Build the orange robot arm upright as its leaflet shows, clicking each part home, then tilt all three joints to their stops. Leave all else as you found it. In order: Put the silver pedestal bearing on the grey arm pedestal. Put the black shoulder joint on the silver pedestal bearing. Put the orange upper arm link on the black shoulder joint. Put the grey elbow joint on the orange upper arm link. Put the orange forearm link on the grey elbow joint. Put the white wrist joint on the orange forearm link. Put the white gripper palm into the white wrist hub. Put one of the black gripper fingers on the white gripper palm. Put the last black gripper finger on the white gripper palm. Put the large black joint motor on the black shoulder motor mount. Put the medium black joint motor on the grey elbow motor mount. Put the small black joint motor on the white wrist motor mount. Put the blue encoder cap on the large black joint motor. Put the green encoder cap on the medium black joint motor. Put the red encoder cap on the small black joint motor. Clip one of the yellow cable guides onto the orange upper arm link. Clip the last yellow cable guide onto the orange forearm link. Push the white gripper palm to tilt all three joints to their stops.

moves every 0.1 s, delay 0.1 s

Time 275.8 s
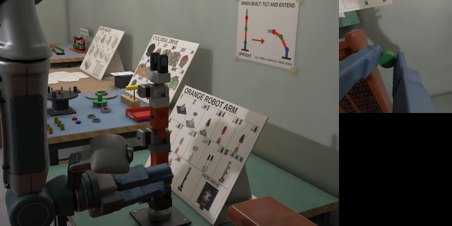C516 R501581441591495542517414452026e439490417

B501542499
B501552499
B500559500
B500560500
B500558499
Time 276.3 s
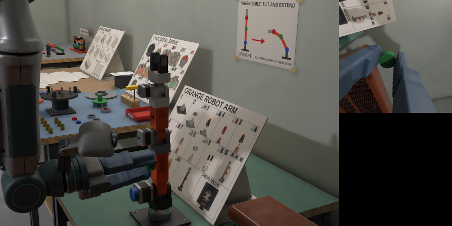C516 R491581462591495542517414452026e429490437

B500551499
B500541499
B500528500
B500513500
hold
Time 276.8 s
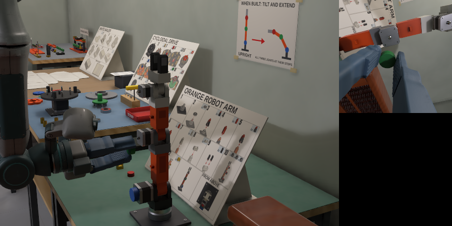C516 R480581483591495541517414452026e418490459

hold
hold
hold
hold
hold
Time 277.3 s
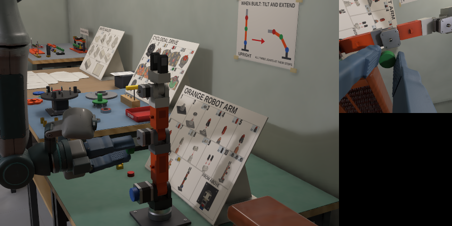C516 R480581483591495541517414452026e418490459

hold
R496498499
R494497497500500499500
hold
R497499500
hold
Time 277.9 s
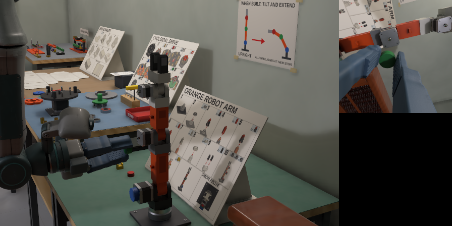C516 R478581482591494541516414452026e417490458

hold
hold
hold
R498498500
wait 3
R500495511500500499500
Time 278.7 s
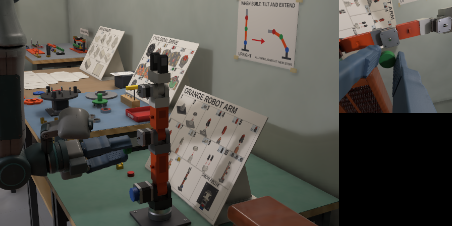C516 R478581482591494541516414452026e417490458

R501491520
R505491521
R508494515501500499500
R506496508
hold
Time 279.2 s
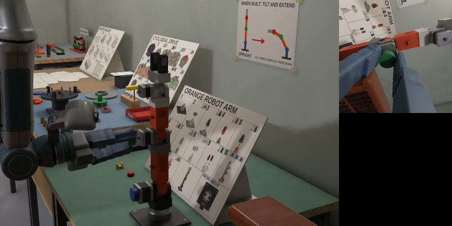C516 R481578490591493541515414452026e421488464

hold
hold
R499499501
R501499502
R503499502499500501500
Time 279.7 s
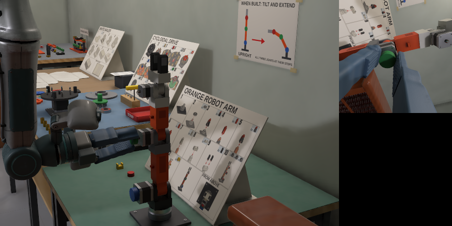C516 R481578491591493541515414452026e421488465

R504499503
R504498503
R503499503
R503499502
R505499503
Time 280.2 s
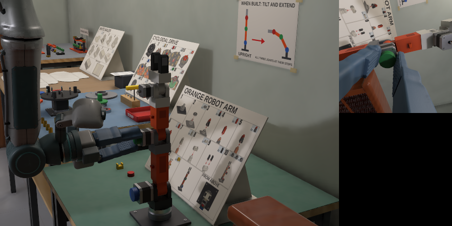C516 R483578492591494541516414452026e422488467

R507499504
R508499505
R500499501500500500500
hold
hold
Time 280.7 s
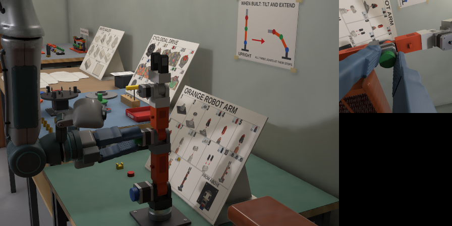C516 R484578492591494541516414452026e422488467

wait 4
R498499501
R497499500
R496499500
R497499500500500500500
hold
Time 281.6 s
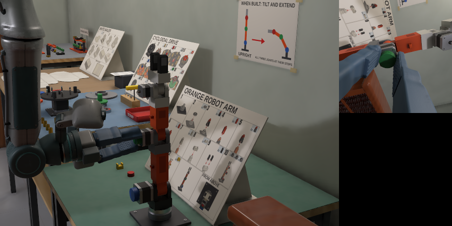C516 R483578492591494541516414452026e422488466

R497498500500500500500
R497498500500500500513
hold
hold
hold
hold
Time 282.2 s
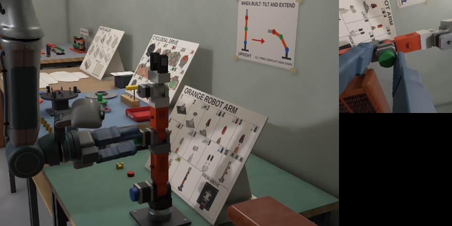C516 R483578491591494541516414452039e422488466

hold
R499497500
R499496499
R499496499
hold
R499498500
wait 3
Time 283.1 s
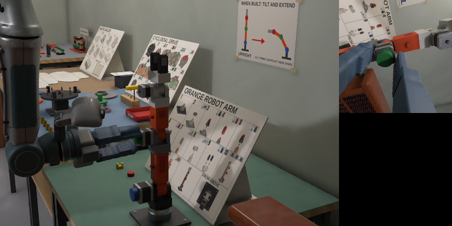C516 R483577491591494541516414452039e422487466

R492499497
R486499494
R483499497500498500500
R485499506499494501500
R489499524498489503500
R493500540497484504500
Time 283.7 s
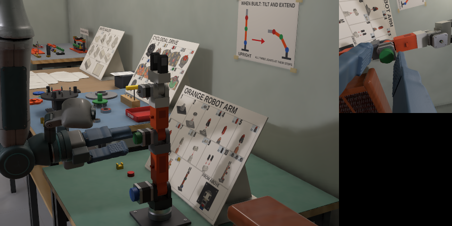C516 R477577490589495544518414453039e419486462

R493501552496479504500
R490502556495476504500
R485503557493475505500
R481505557492474505500
R476508555490473504500
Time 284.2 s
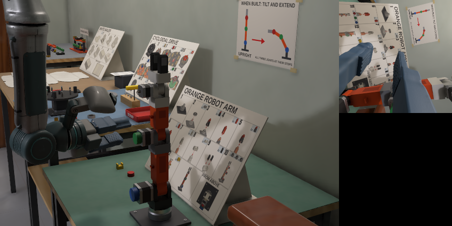C516 R473579516567506574539413471039e424481472

R473510552489472504500
R469512548487471503500
R466516545485470502500
R465519538483470501500
R466521531482470500500
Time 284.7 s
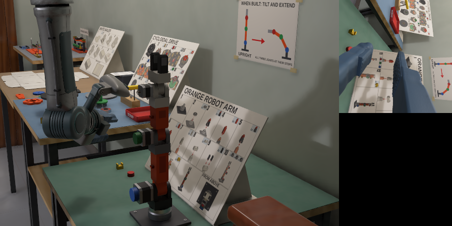C516 R459586543523528593549414514039e429474488

R469523522482470498500
R473525516482471496500
R478526510481472494500
R483526506481472492500
R490527502481472490500
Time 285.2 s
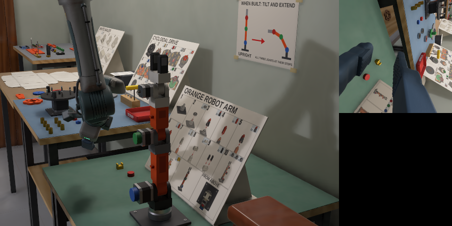C516 R444599554478558579525425562039e432471507

R497527500482473489500
R505525500483474487500
R512524501484474485500
R518522505485474483500
R524520508486474482500
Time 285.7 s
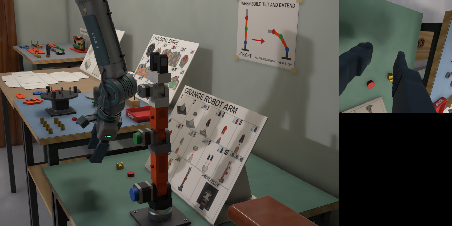C516 R445613554464584540474449582039e432471526

R529516513488474482500
R532513518490475481500
R531510522493478482500
R527506522495482485500
R520503518497487489500
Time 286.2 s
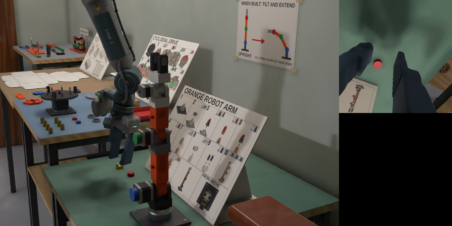C516 R460622562483598509427481566039e430474545

R513501514499491492500
R506499507500495495500
R501499502
hold
hold
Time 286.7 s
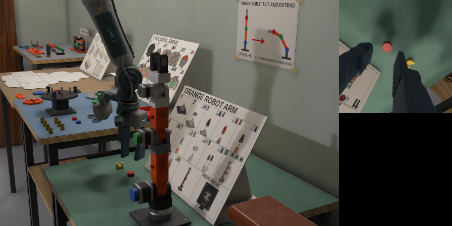C516 R467624568494600504416493554039e429475551

hold
hold
R499499498
hold
hold
hold
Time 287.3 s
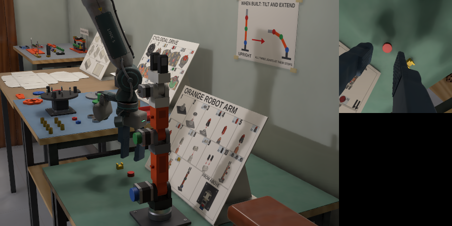C516 R467624567494600504416493554039e429475551

R500508500500500500495
R500517500
R500523500
R500523500500500500500
R499519500
R500513499
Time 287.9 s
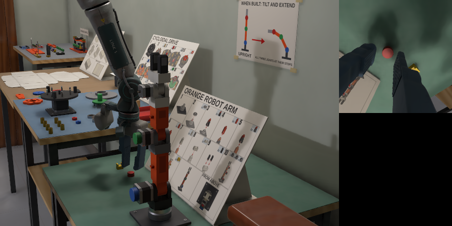C516 R468633567494600504416492554034e431483552

R500509499
R500507499
R499504500
hold
hold
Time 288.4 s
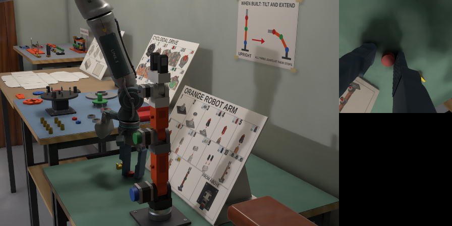C516 R468638567494600504416492554034e432488552

hold
R500499500500500500466
hold
hold
hold
hold
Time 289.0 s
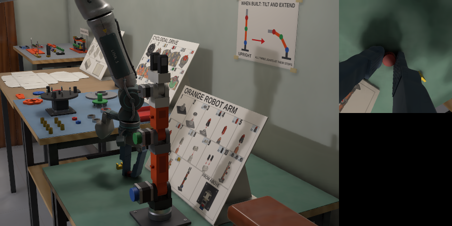C516 R468639567494600504416492554021e432489552

R499498500
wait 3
R499488497500502499500
R500477493501505497500
R502469484503513494500
R503469476504519492500
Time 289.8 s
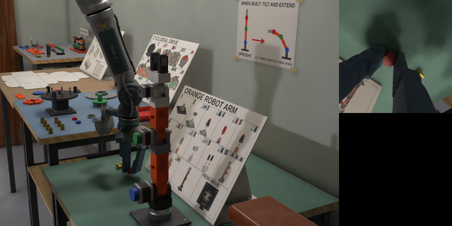C516 R468634566496600505418494557021e431483551

R503473475505519492500
R502478480505516494500
R501484485504512495500
R500488488503509496500
R500490490502508497500
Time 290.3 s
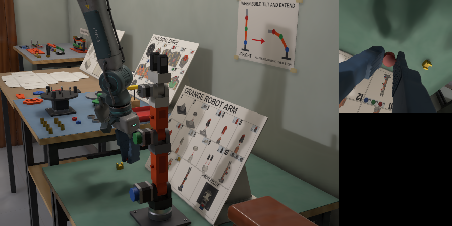C516 R470621555511599512438497579021e429469541

R500491491502507497500
R498492492502506498500
R498492492502506498500
R498492493503506497500
R499491492503506497500
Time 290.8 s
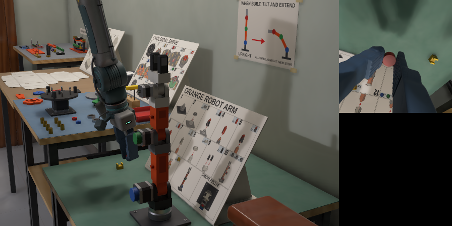C516 R471617550517598514449496586021e428464536

R499490490503507497500
R500488489504509496500
R500484485506513495500
R502478479509517494500
R503472472513522492500
